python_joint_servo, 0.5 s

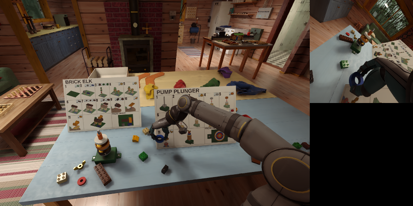R joints 70 35 89 103 -4 57 -60, 447 95 882, 0 0 -100, 28 96 -1, 34, tips 13 13 104, 20 60 105, 6 61 105. Torso joints 365. Base. Head -5 34. Camera 28 151 1356, 83 -7 -56, -9 -100 0
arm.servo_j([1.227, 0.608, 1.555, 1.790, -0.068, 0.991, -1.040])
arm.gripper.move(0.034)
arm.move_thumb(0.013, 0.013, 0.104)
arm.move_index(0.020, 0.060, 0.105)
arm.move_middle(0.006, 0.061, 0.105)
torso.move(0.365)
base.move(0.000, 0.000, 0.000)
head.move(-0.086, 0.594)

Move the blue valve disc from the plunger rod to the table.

arm.servo_j([0.608, 0.407, 1.146, 1.830, -0.115, 0.545, -0.448])
arm.gripper.move(0.020)
arm.move_thumb(0.014, 0.025, 0.103)
arm.move_index(0.019, 0.054, 0.104)
arm.move_middle(0.005, 0.055, 0.104)
head.move(-0.084, 0.593)
